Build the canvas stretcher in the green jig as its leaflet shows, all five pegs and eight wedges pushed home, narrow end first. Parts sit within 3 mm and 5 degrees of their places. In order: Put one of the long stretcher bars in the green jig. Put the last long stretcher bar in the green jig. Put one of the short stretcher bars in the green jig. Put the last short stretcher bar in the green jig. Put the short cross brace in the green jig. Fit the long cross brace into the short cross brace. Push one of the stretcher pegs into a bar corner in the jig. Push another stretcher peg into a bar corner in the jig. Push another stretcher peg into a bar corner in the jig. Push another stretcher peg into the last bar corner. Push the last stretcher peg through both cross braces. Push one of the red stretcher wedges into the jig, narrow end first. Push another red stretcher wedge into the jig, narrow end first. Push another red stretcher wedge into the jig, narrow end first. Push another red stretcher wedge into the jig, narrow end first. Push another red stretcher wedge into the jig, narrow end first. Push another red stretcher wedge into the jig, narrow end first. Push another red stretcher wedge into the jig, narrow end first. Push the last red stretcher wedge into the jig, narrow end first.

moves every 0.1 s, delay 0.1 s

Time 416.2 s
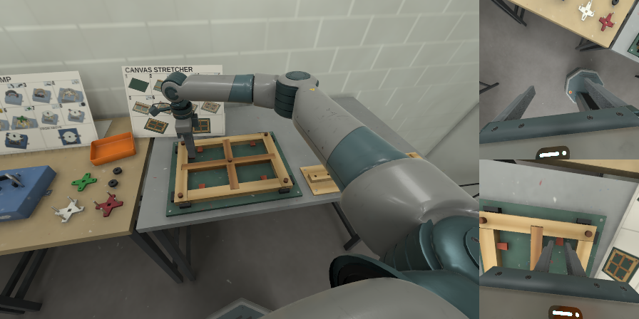C546 R454631387500600500485500599030e537559366 L372569250500600500575500566128e341541182 E475546

R560494493499513500500e558496503
R568498492499515500500e565498500
R570499491500516500500e565497497
R571500491499517499500
R571500491499517499500
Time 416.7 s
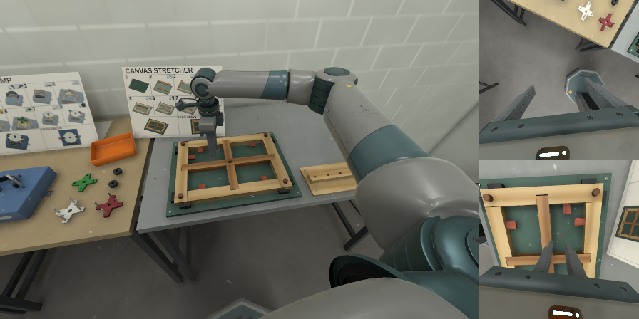C546 R478629385499600500504500600030e562558367 L372570250500600500575500566128e341542181 E475546

R571499491499516500500
R571500491499516500503
R571500491499516500500
R571500491499517499500e562496475
R571499491499517499500
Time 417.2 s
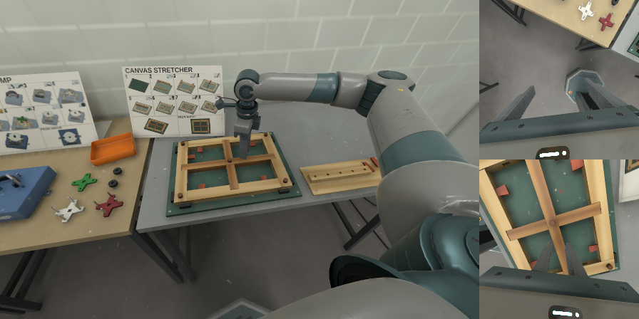C546 R508629381499600500529500596033e591558360 L371569250500600500575500566128e341542181 E475546

R570499491499516499500
R570500491499516499500
R570500491500516500500
R570499491500516500500
R570499491500516500500
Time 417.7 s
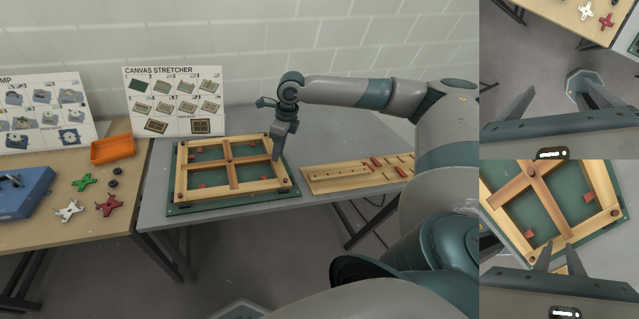C546 R538629378499600500551500586033e617557346 L371569250500600500575500566128e341542182 E475546

R570499491500516499500
R570499491500516499500
R569499491499516499500
R569499490499516500500
R569499491500517500500
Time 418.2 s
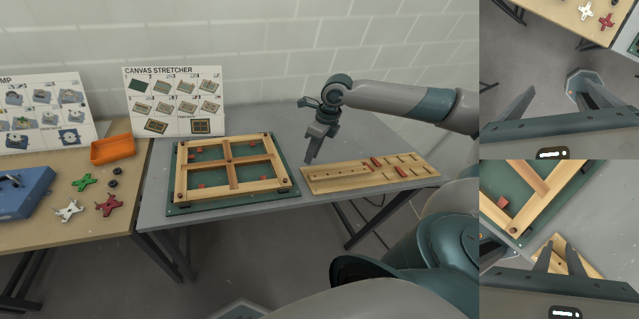C546 R568629374500600500570500571033e638556325 L371569250500600500575500566128e341541182 E475546

R570499491500517500500
R570499491500516499500
R570499491500516499503
R569499491500516499500e519497458
R570499491500516499500e516499460
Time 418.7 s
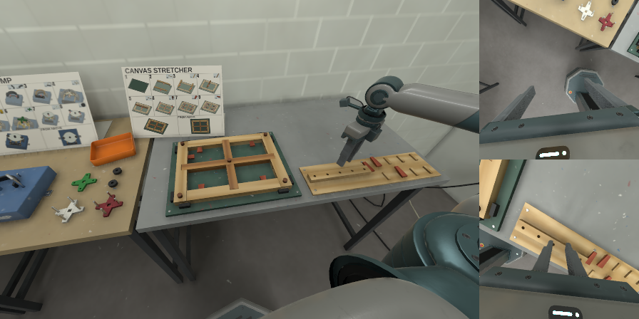C546 R598629371499600500586501552033e650553304 L371569251500600500575500566128e340541182 E475546

R570500491500516500500e514500462
R569499491500516500500e511499466
R569499490500517499500e509499469
R569500490500517499500
R567502491500516499500
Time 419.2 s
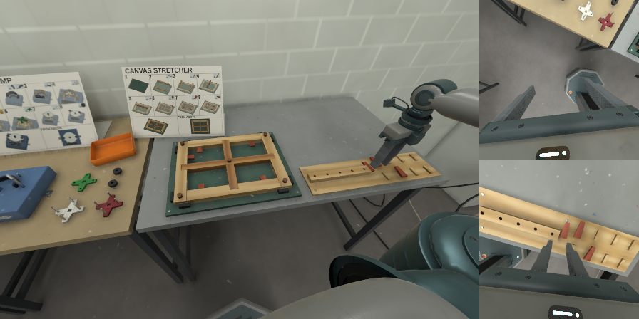C546 R628629368499600499596501529036e656552288 L371569251500600500575500566128e340541182 E475546

R563505492500515499500
R547513493500511499500
R530519495
R513517497501503499500
hold
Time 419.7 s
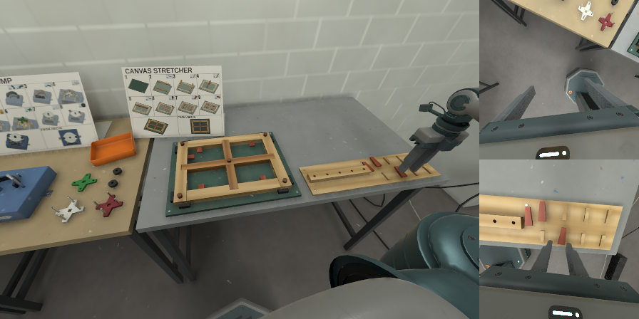C546 R652633365499600499599501510036e657552282 L371569251500600500575500566128e340542182 E475546

hold
hold
hold
hold
R499499499
R498499499
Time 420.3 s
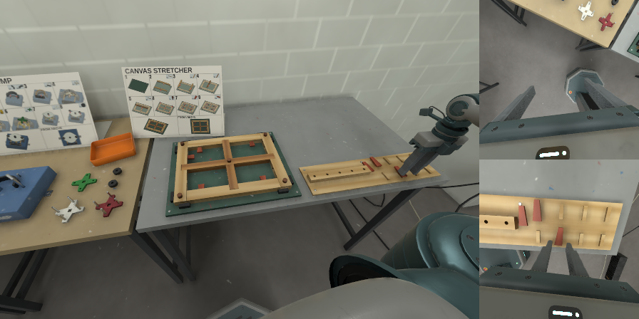C546 R653635365500600500600500509036e657551281 L371569251500600500575500566128e340541182 E475546

hold
hold
hold
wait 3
R499504499
R499509499
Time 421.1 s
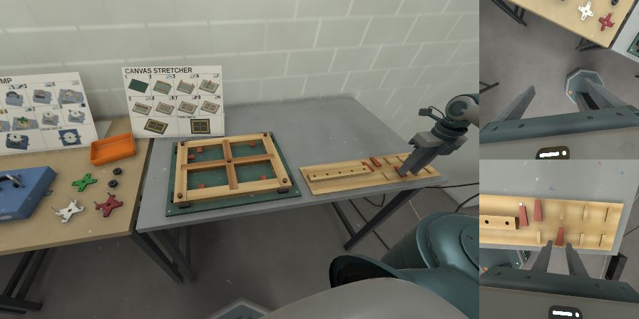C546 R652636365500600500600500509036e657551281 L371569251500600500575500566128e340541182 E475546

R500513499
R500512499
R500508499
hold
R500500499500500500500
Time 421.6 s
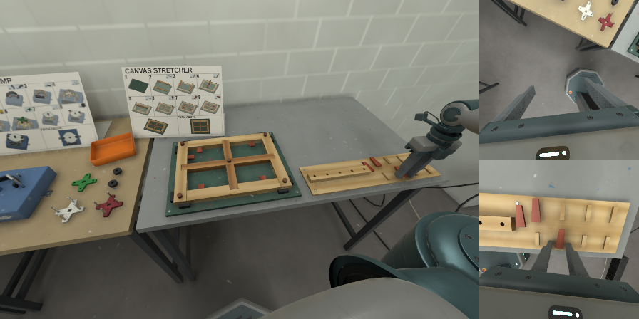C546 R652640365500600500600500509036e657552282 L371569251500600500575500566128e340541182 E475546

R500499499
R500499499500500500483
hold
hold
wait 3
R500483499e501503497
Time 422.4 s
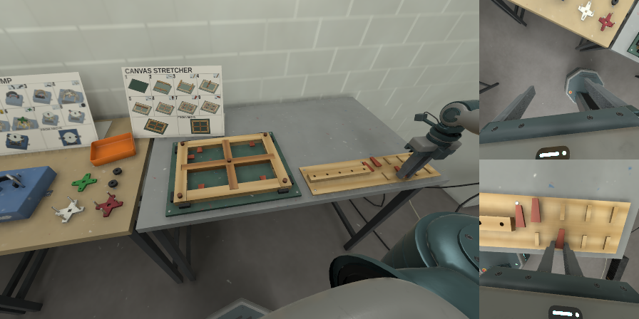C546 R652641365500600500600500509022e657552283 L371569251500600500575500566128e340541182 E475546

R498469499
R491461499500497500500
R480466498500494499500
R462478498500490498500
R447489498500487497500
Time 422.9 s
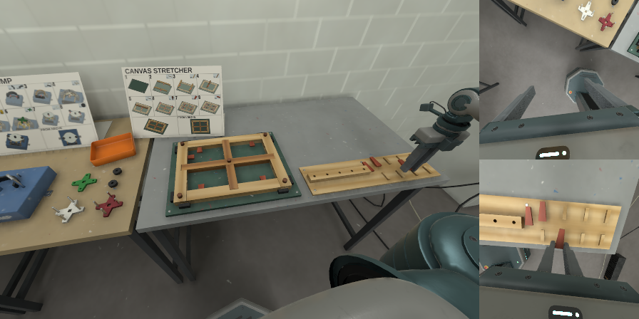C546 R650630365500600500599500512022e657552281 L371569251500600500575500566128e340542182 E475546

R437496498500484497500e497501515
R433498497500483497500e496504519
R432499497500482497500
R433499497500482497500
R433499497499482497500
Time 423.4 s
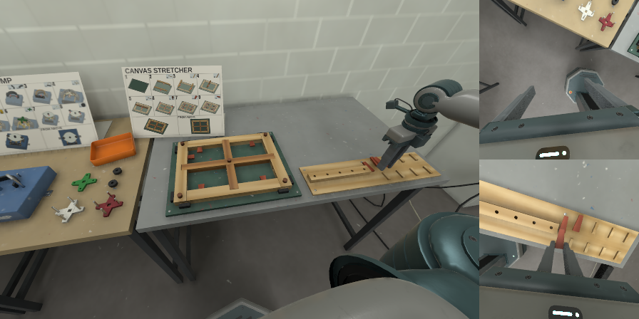C546 R624627364506600501594494534022e656552286 L371569251500600500575500566128e340541182 E475546

R433499497499483497500
R432499497499483497500
R433499497499483497500
R433499497498482497500
R433499497498482497500
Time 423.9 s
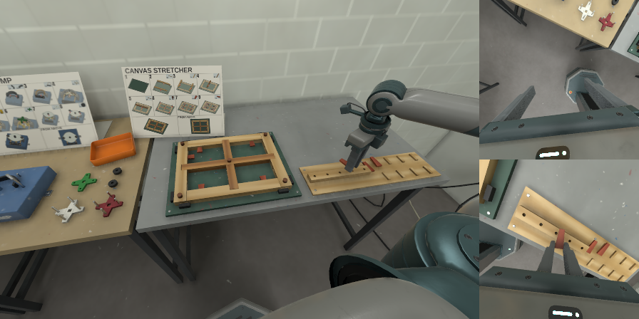C546 R595627363511599502581490557022e650553304 L371569251500600500575500566128e340541182 E475546

R433500497498483497500
R433499497498483496500e459506561
R433499497498483496500
R433498498498483496500
R433499497498483497500
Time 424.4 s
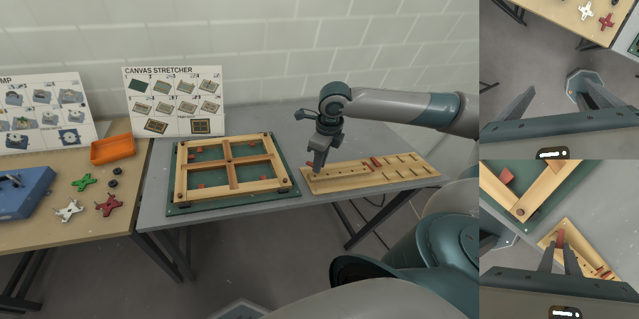C546 R566627362516599503563487577022e634556329 L371569250500600500575500566128e340541182 E475546

R434499497497483497500
R434499497497483496500e433504550
R433499497497483496500e430503546
R433499497497483496500e427502541
R433499497497483497500e425500535
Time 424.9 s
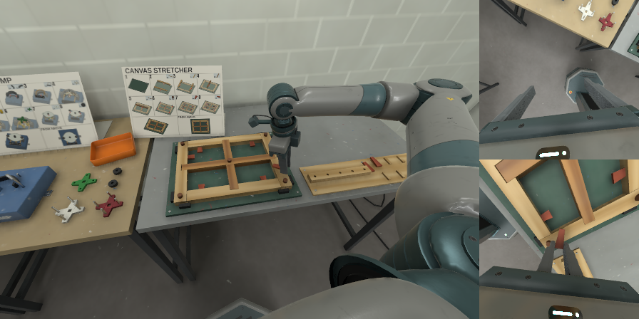C546 R537627361521598504541488591022e607558352 L371569250500600500575500566128e341541182 E475546

R433499497497483497500e424493530
R434499498497483497500e423487525 Le500499501
R434499498497483496500e423485520
R434499498497483496500e421482514
R434499497496483496500e422484509
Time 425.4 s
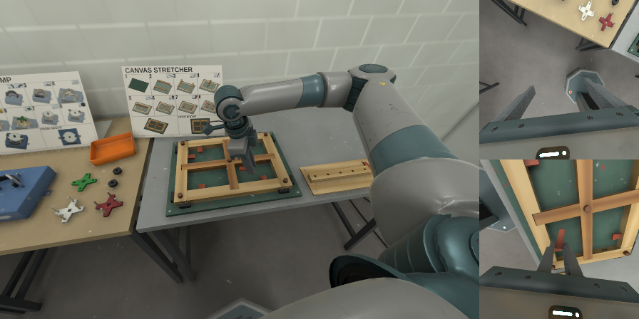C546 R508627361526596504516491598022e575555365 L371569250500600500575500566128e341541182 E475546

R434499497496483497500e424491504
R434498498496483497500e425497499 Le499501501
R436500498496484497500e428502495
R443508498497486497500e434507492
R454516498497488498500
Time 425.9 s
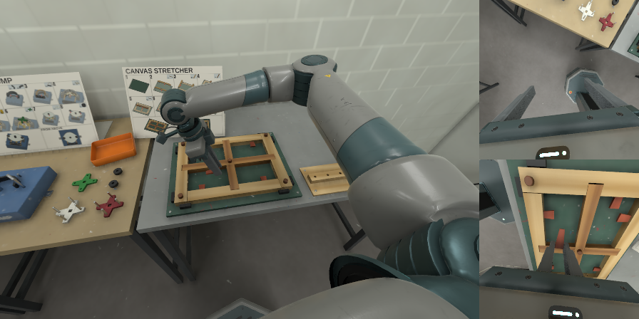C546 R479627360532595505490498599022e541551367 L372570250500600500575500566128e341542182 E475546

R471524498498492499500
R487525500
R497519500
hold
hold
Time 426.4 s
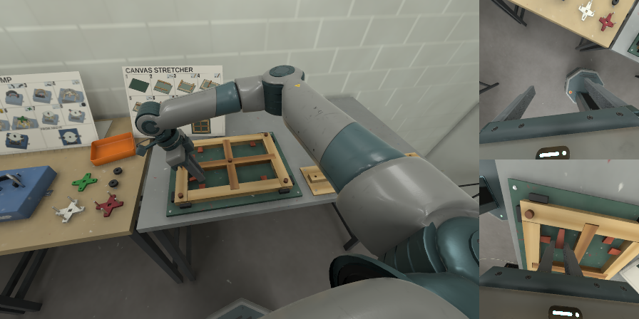C546 R466636359534594506479501598022e527557364 L372569250500600500575500566128e341542182 E475546

hold
hold
hold
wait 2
R503499500
hold
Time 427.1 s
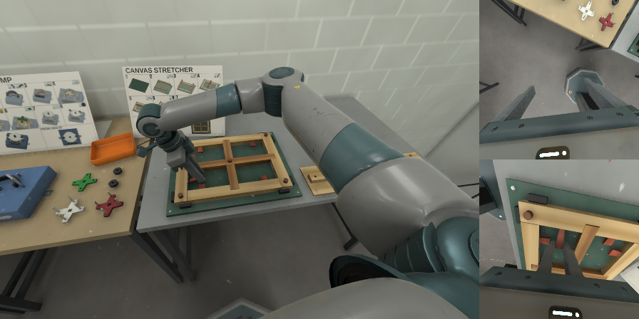C546 R466636359533594506479501598022e527557364 L372569250500600500575500566128e341542182 E475546

hold
hold
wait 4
R498499498
R494499496
R494497496
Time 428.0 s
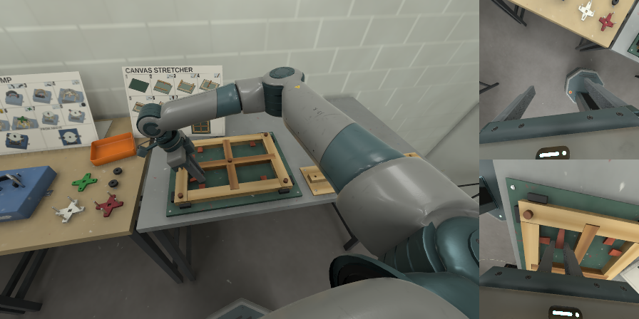C546 R466636359533594506479501598022e527557364 L372569250500600500575500566128e341542182 E475546

R496496497
R499496499
R500496499
R500497499500499502500
R500499499500499504500
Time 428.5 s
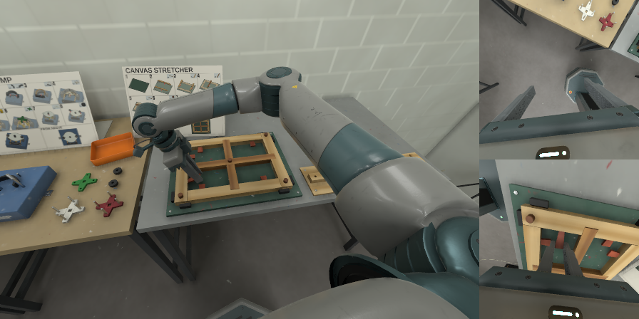C546 R464635359533594506479501598022e525557364 L372569250500600500575500566128e341542182 E475546

R500501500499499507500
R500503500498500510500
R500504500497500512500
R499505499497500514500
R498506499497499514500
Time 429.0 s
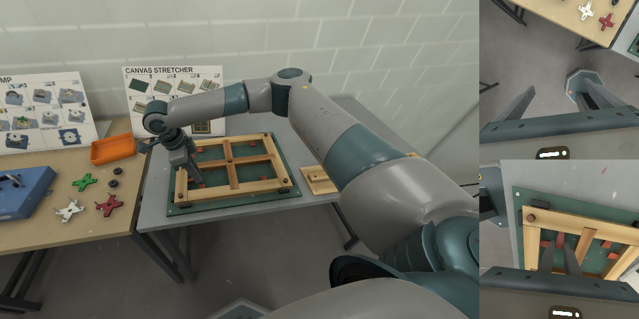C546 R464636359521598504478500598022e532558365 L372569250500600500575500566128e341542182 E475546

R497506499497499513500
R498504498498499509500
hold
hold
R501499500500500501500
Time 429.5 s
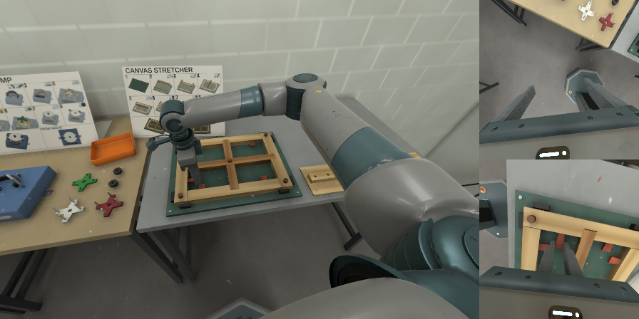C546 R462638358507600501477500597022e542562366 L372569250500600500575500566128e341542182 E475546

hold
hold
R499501499499500504500
R496503498498499507500
R494503497498499507500e506505500
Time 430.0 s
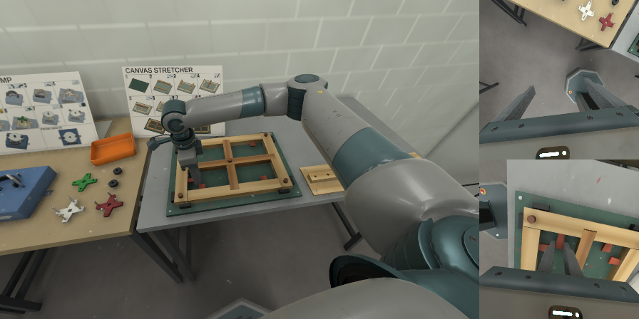C546 R462639358504600501477500597022e543562367 L372569250500600500575500566128e341542182 E475546

R493502497e500501500
R494500497500501502500
R494499497500502500500
R496499498500503500500
R497499498500504500500
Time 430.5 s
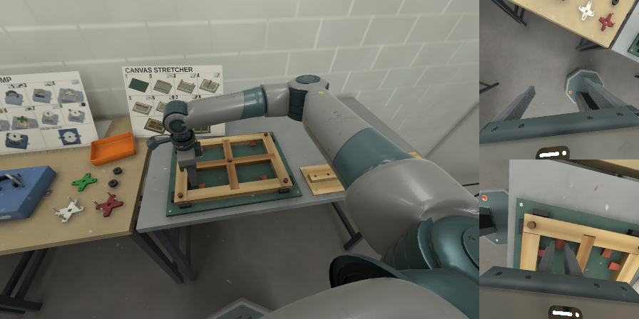C546 R459639357500600500477500597022e544563367 L372569250500600500575500566128e341542182 E475546

hold
hold
hold
hold
R499499499500501501510
R499499499500500501508
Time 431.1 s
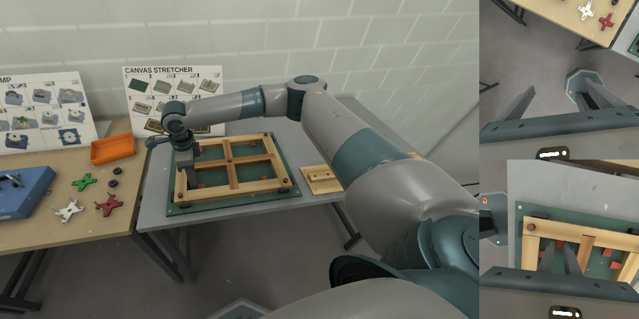C546 R458639357500600500480500598022e542563367 L371569250500600500575500566128e341542182 E475546

hold
R501499499500500500500
R502499500
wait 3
R501484499
R503470499
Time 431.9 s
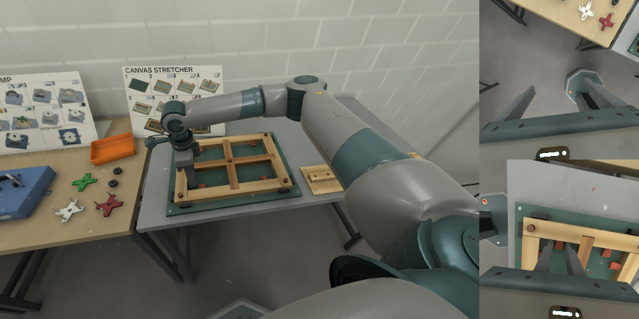C546 R458639357500600500481500598030e543563367 L372569250500600500575500566128e341542182 E475546

R514466501500503500500
R529474503500507500500
R547486505500512499500
R561494506500515500500
R568498507500517500500e564498496
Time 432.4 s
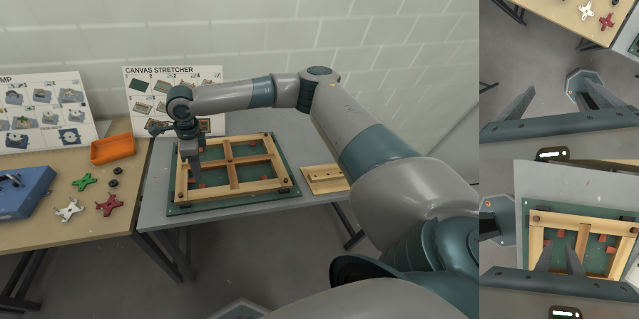C546 R466629358500600500488500599030e551557367 L372569250500600500575500566128e341542182 E475546

R571499507500518500500e568497493
R571499507500518499500e568497488 Le500500502
R571500507499518499500e569500484
R571499507499518499500e568500480
R572500507499518499500e567498476
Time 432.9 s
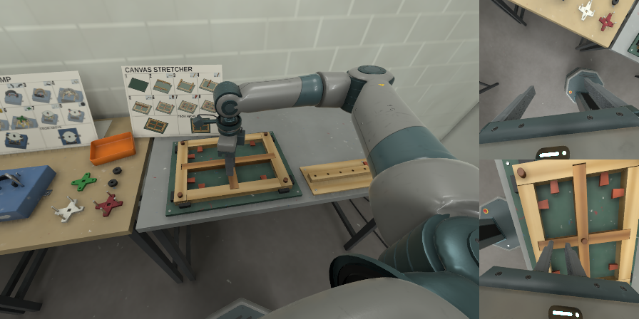C546 R495628361499600500514500599030e581557364 L371569250500600500575500566128e341542182 E475546

R572500507500518500500
R571499507500518500500
R571499507500518500500
R571499507499518499500
R571499507499517499500
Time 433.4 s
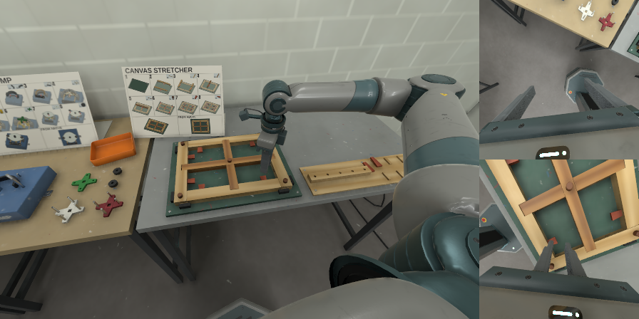C546 R526629365499600500540500592030e610556351 L371569250500600500575500566128e341542182 E475546

R570500507500517499500
R571500507500518499500
R571500507500518499503
R571499507500518500500
R570499507500518500500
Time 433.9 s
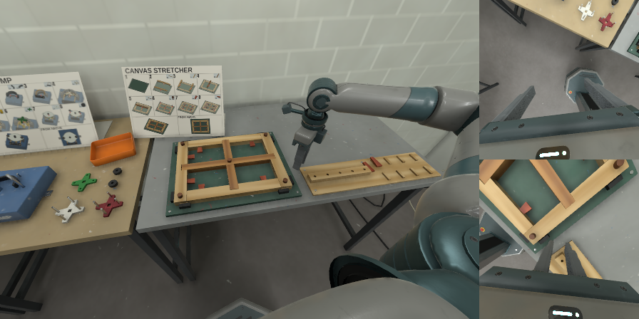C546 R556629368500600499563501578032e633556331 L371569250500600500575500566128e341542182 E475546

R570499507500518499500
R570499507500518499500
R571499507500518499500
R571499507500518499500
R571499506501518499500e518498466
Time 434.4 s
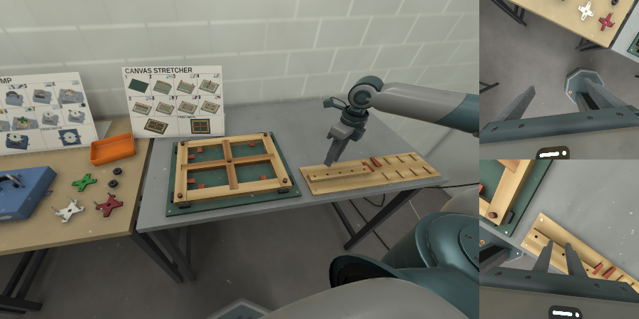C546 R586629372499600499582501558033e646554312 L371569250500600500575500566128e340542182 E475546

R570499507501518499500e515500470
R570499507501518499500e512501474
R569499507500518500500e510499478
R568502506500517500500e508499483
R564505506500516499500e505499488
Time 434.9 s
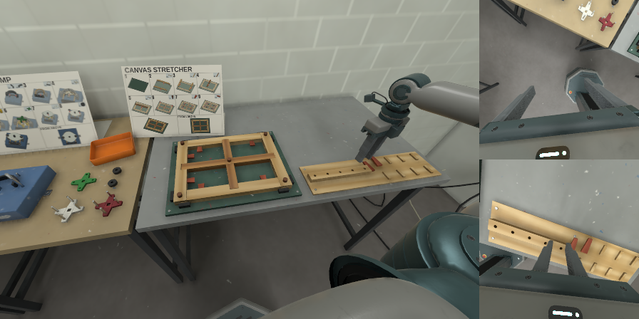C546 R617628375499600499594501534033e652553299 L371568251500600500575500566128e340541182 E475546

R548514504500512499500e502500495
R531520502501508499500e501501499
R514517501e501501500
Re501501501
hold
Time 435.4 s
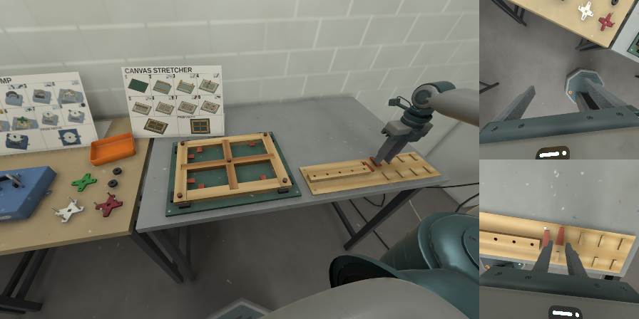C546 R636635377499600499598501518033e653553296 L371569251500600500575500566128e340542182 E475546

R500499499500500499500
hold
hold
hold
hold
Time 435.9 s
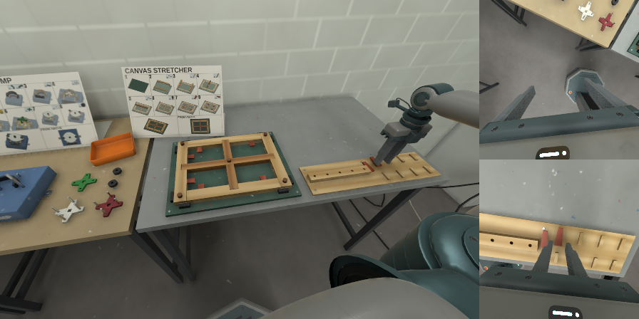C546 R636635378500600499598500517033e653553296 L371569251500600500575500566128e340542182 E475546

hold
hold
R499499498
R498499498
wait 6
R499504499
R499509499
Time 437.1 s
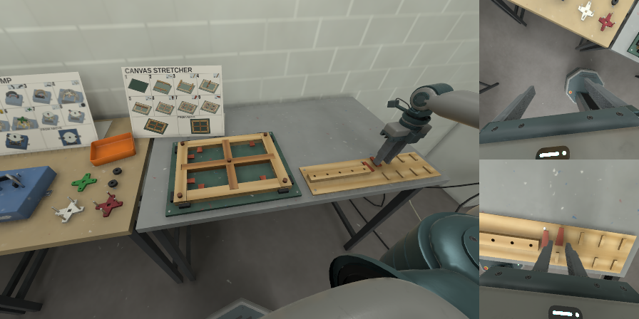C546 R636635377500600499598500517033e653553296 L371569251500600500575500566128e340542182 E475546

R500513499
R500513499
hold
R500503499
hold
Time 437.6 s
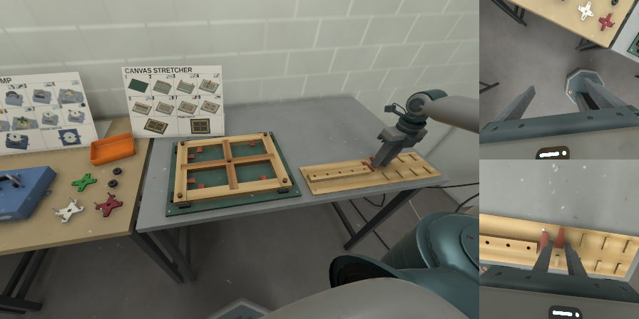C546 R636640377500600499598500517033e653553297 L371569251500600500575500566128e340542182 E475546

hold
R500499499500500500486
hold
hold
hold
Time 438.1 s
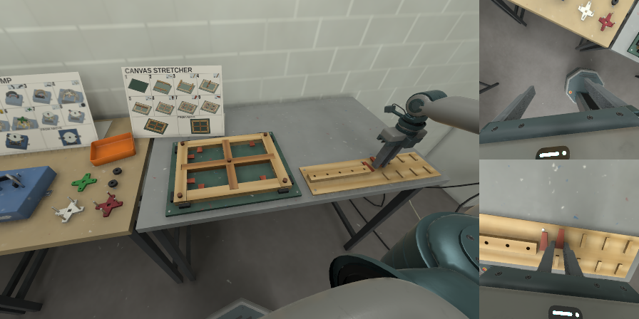C546 R636640377500600499598500517022e653553297 L371569251500600500575500566128e340542182 E475546

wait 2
R499483499
R498469499
R491461501501503501500
R481465502500507502500
R463477505499514503500
R449489508498518504500
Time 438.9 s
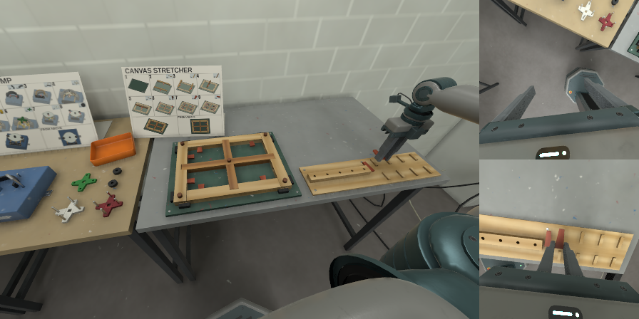C546 R633630378499600500599501514022e653553296 L371569251500600500575500566128e340542182 E475546

R440497509498522504500
R437499509498522505500
R436499509498523505500
R437498509497523506500
R436498509497523506500
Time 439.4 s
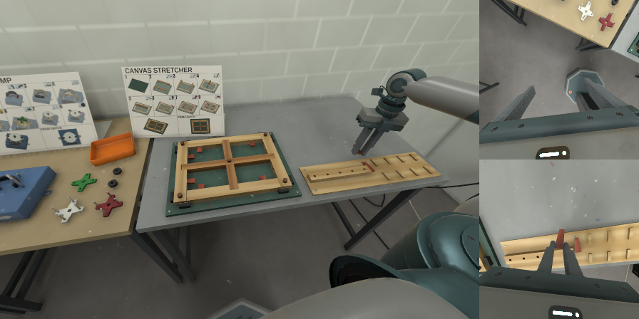C546 R609627382493600499598507483022e649553306 L371569251500600500575500566128e340541182 E475546

R437499509497523505500
R436499509496523505500
R436499509496523505500e479501535
R437499509495522505500e477500535
R437498510495522505500e476499534
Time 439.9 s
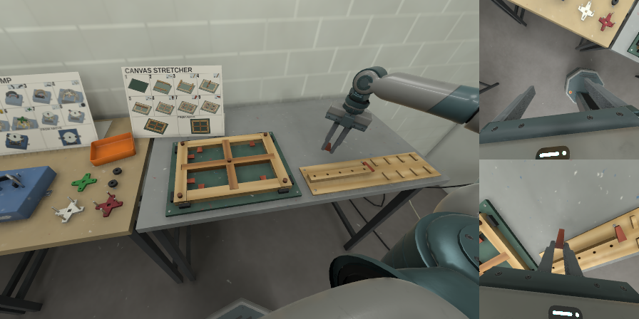C546 R581627386485599497586511450022e641555320 L371569250500600500575500566128e340542182 E475546

R437498510495522505500
R437498510495523505500
R437498510495523505500
R437499509494523504500
R437498509494522504500
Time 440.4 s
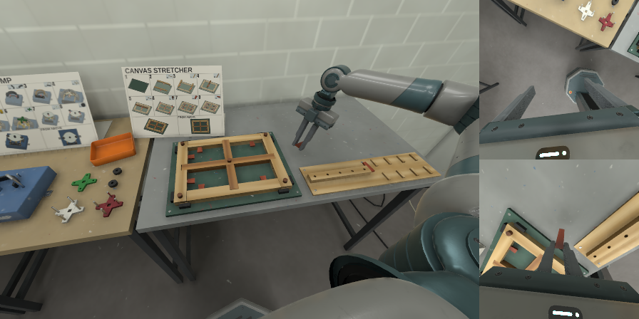C546 R554627391477597495564511424022e630555334 L371569250500600500575500566128e341542182 E475546

R437498509493522504500e463502532
R437499509493522505500e464501529
R438500509493522505500
R444507508494519504500
R454515507494516503500
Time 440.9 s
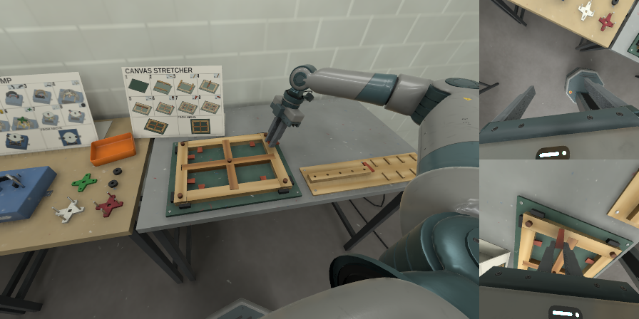C546 R526627395470595494534505406022e614556348 L371569250500600500575500566128e341542182 E475546

R470523504496511502500
R485525502
R496518500
R500509499
hold
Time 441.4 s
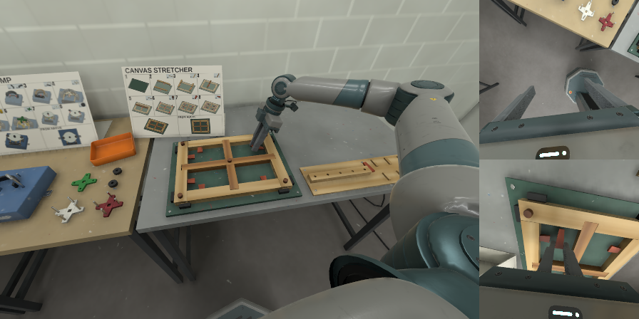C546 R514636397466594493520500402022e605561353 L371569250500600500575500566128e341542181 E475546

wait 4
R501499500
hold
hold
R501499499
hold
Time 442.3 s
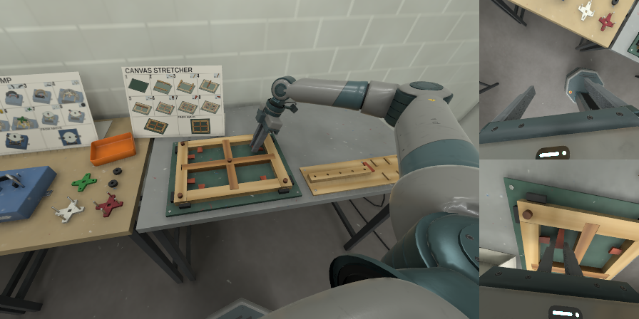C546 R514636397466594493520500402022e605561353 L371569250500600500575500566128e341542182 E475546

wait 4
R505499501
R509499502
R509498502
R505497501
R502496500
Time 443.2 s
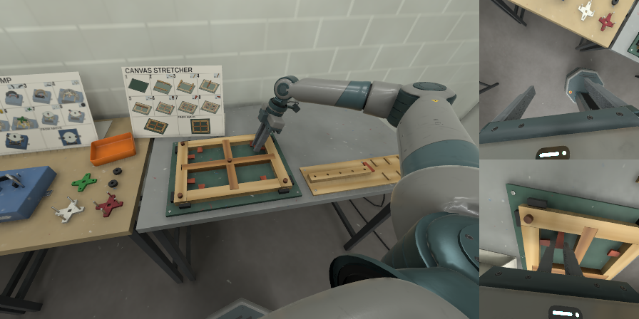C546 R516636398466594493520500402022e607561352 L371569250500600500575500566128e341542182 E475546

R501495500
R501497500501500498500
R502498499501500496500
R502501499502499493500
R502503499502499491500
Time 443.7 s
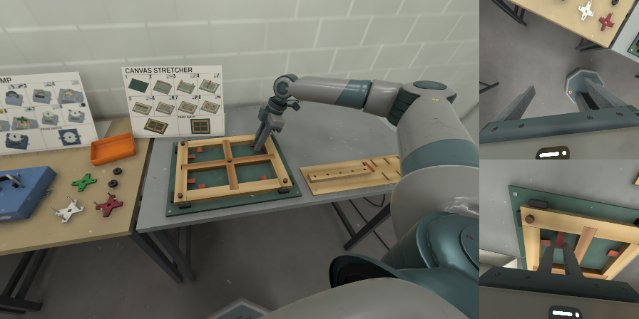C546 R516635398469595494520500402022e606560353 L371569250500600500575500566128e341542182 E475546

R502505499503499488500e481492511
R503505500503500487500
R504506500503499486500
R505505500503499487500
R505504500502499491500
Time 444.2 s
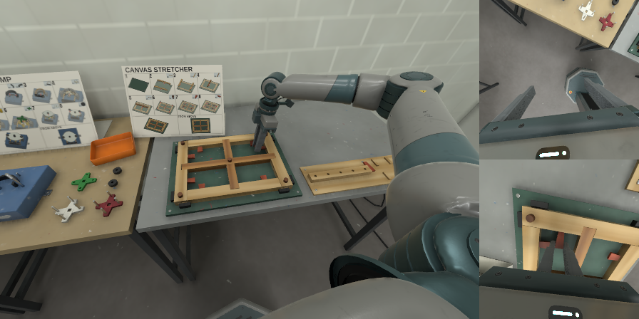C546 R517637398487599497521500402022e600557356 L371569250500600500575500566128e341541182 E475546

hold
hold
hold
hold
hold
R503501500501500496500
